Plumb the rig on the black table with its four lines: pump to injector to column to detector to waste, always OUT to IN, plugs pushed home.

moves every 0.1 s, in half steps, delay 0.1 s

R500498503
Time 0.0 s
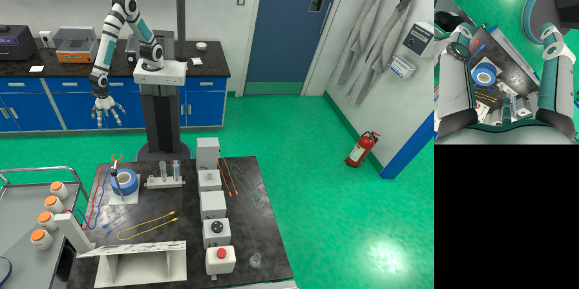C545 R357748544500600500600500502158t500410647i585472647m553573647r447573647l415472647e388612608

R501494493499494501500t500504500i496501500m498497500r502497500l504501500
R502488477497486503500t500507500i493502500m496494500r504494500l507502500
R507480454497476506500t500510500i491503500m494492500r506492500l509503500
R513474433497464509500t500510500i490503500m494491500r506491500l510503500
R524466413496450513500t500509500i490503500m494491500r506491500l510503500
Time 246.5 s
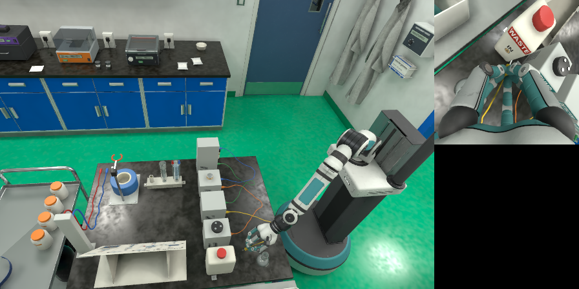C545 R557797378435573478490521597009t500488646i510497646m507510646r495511646l489495646e653680441

R495528470500536500500
R496536477500528500500
R497538489499516501500
R498538496499506501500
R501532501
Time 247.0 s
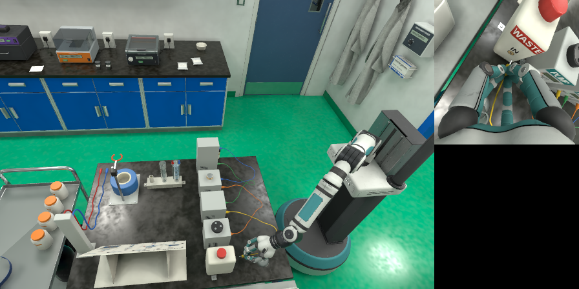C545 R556807373432573492511521597009t500488646i510497646m507510646r495511646l489495646e652694433

R501522501
R501510501
hold
hold
R487500502500498500500
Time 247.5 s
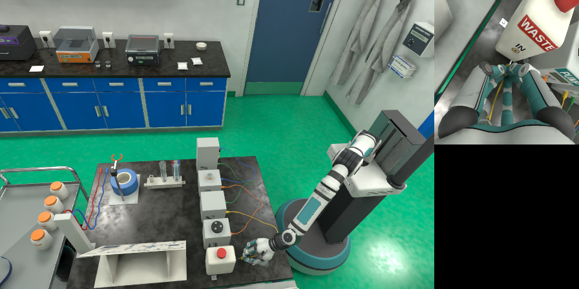C545 R556810372432573492511521597009t500488646i510497646m507510646r495511646l489495646e652696432

R476504499501496499500
R475504501
R482500499499498499500
R487498499
R489496500
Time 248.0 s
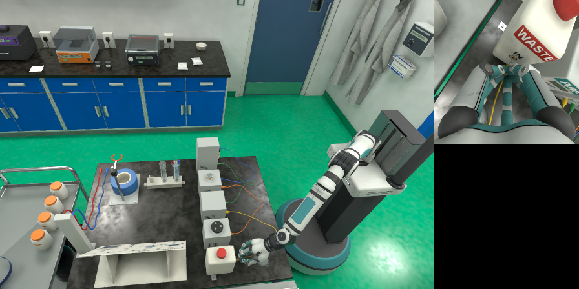C545 R550811372433573490509521597009t500488646i510497646m507510646r495511646l489495646e649701433

R490496502
R492498503l505503497
hold
hold
hold
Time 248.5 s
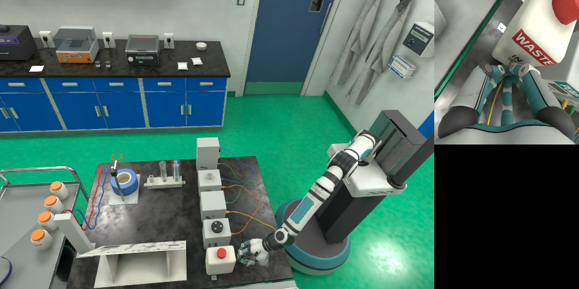C545 R549812372433574490509521597009t500488646i509497646m507510646r494512646l488495646e649702433

R503496503t500503499i498501499m498498499r502495498l504502498
R510494504
R511494502
R510494504i497501498l504503498
Rt500501500i501500501m499499501r499497500l501502501
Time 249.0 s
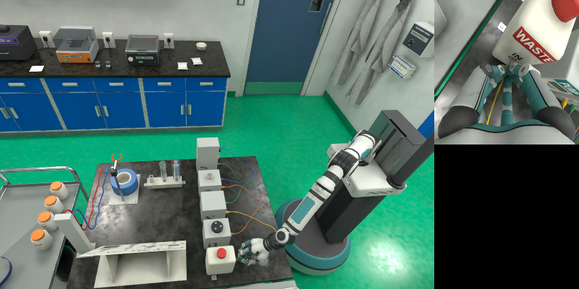C545 R550811372433573490509521597009t500488647i510497646m507510646r494512647l489495646e649700433

R501494501
R499496501t500501500
R496496502m499499499r500495498l502503499
R493496502t500501499
R493496502r500494498
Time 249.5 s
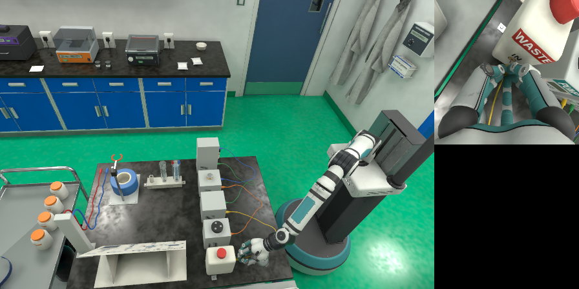C545 R549811372433573490509521597010t500487647i511496647m507510647r493512648l488495648e649700433

R493498502r500494498l503504498
R490498502
Rr502493497l504504497
Rl506504497
Rr504492496l507505496
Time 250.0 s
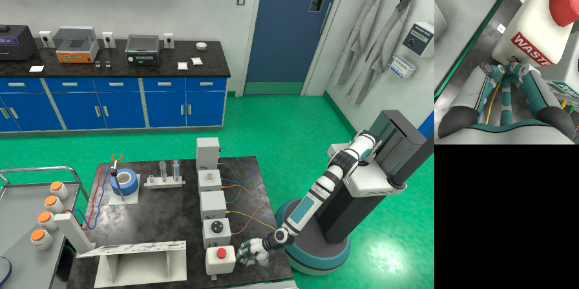C545 R549811372433574490509521597010t500488647i511497647m507510647r490512648l486495648e649701433

hold
Rr505492495l508505495
R497492503r505491495l509506495
R502486507501498501500r506491495
R508482518500496500500r505490495l509506495
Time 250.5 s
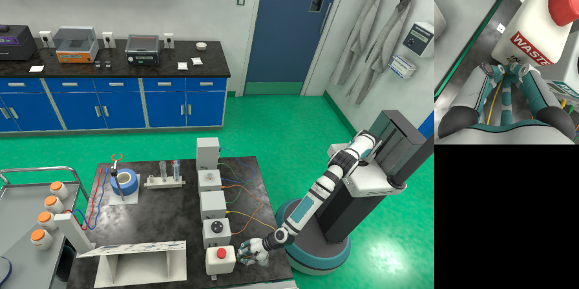C545 R549810372433574490509520597010t500488647i511497647m507510647r493512648l487495648e649700434

R514480529500494500500r504490495l509506495
R514484543500492500500r503490495l508506495
R515492555500492500500r502491495l507507495
R512508560499492499500
R512520555500494497500r502490495
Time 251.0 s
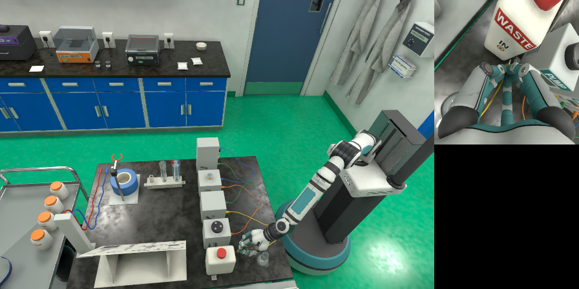C545 R552808383434574486502521598008t500488647i511497647m508510647r495510647l489495647e648690439

R513534548500494497500r501490495l507508495
R514540541501494499500
R517548532500494500500
R518550522500496500500
R517546514r500490495
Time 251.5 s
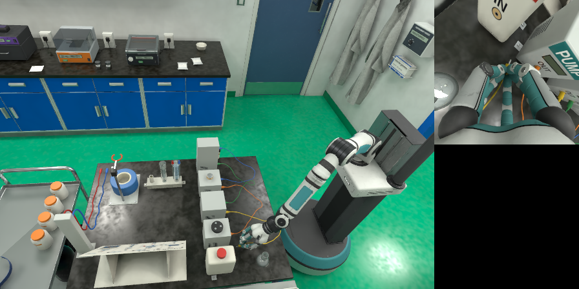C545 R556820393436575483497520598008t500488647i511497647m508510647r495510647l489495647e645692442

R516534509l507509495
R514524505r500490494l507509494
R510518504r499489495
R506512503r499489495l507509494
R506506503r499489495
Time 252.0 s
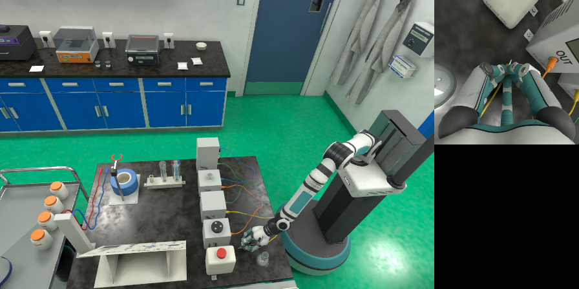C545 R558827394436575483497520598008t500488647i511497647m508510647r495510646l489495646e644696441

Rl506510495
R503502503
Rr498489496
Rl506511495
Rt500499500i501500499m500500499r496491497l505510495
R500500503t500496500i505498499m502503499r493494497l501509495
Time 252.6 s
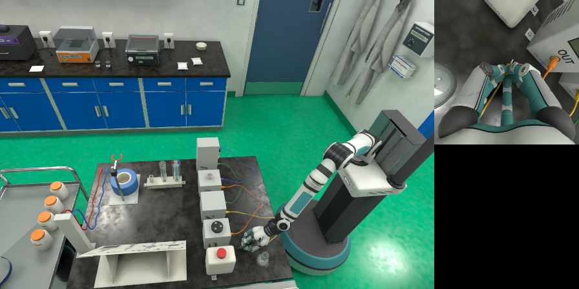C545 R558827394436575483497520598008t500488647i512496647m508510647r495509646l489495646e644696440

Rt500494500i507497499m503505500r491497497l498508496
R499496501i506498500m502504500r490497497l497508496
Ri503499501r491497499l496508498
R500496503r492497500l497507498
Rr493497500l498506499
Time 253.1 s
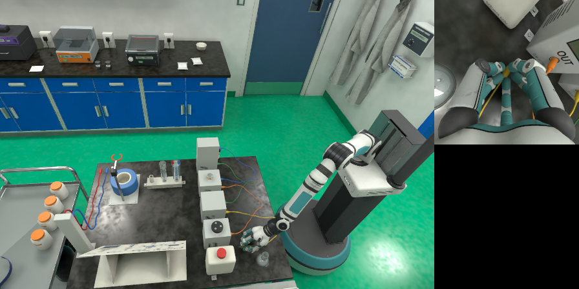C545 R558827393436575483497520598019t500482647i518494647m511514647r489512644l485497644e644696441

Rr494498501l498506500
Rl498505500
Rr495499502
Rl499504501
Rt500502500i498501500m499499500r496502502l497501501
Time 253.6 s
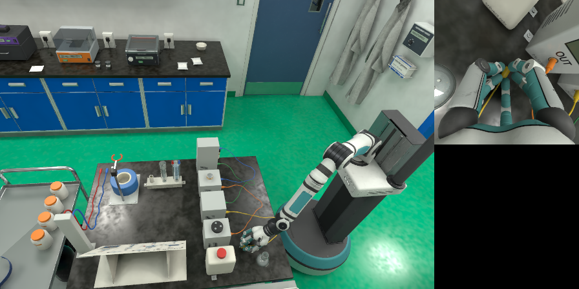C545 R558826393436575483497520598020t500481647i518494647m511515647r488512645l483497645e644696441

Rt500505500i495502500m497496500r498504502l501499502
R501506501t500505500i495502500r499504502l502499502
R500508503t500505500i495502500m497496500
R500508503r498504502l503500501
R499508501t500501499i497501498m499498499r498502501l499500500
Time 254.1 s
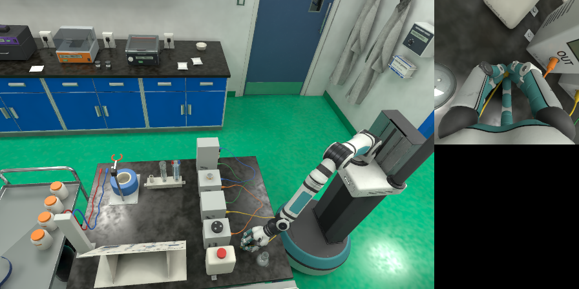C545 R558827393436575483497520598011t500487647i513496647m508511647r492513644l487495646e644697440

R499510501t500504498i493502496m496495497r501498500l503502498
Rt500503498i495501497m497496497r499499501l501502499
Rr498499501
Rt500504498i494502497m496495497r498498500l502502499
hold
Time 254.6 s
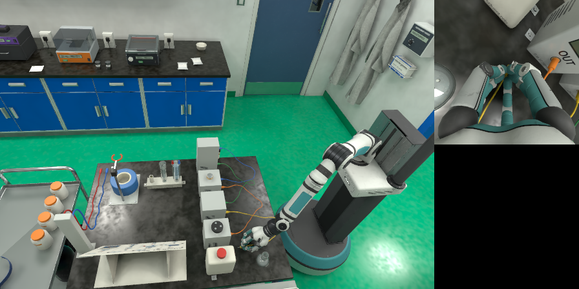C545 R558828393436575483497520598008t500488646i511496646m507509646r494512644l489495644e644697440

hold
hold
hold
R500496503
R499486501
R497468500m497496497r499498500
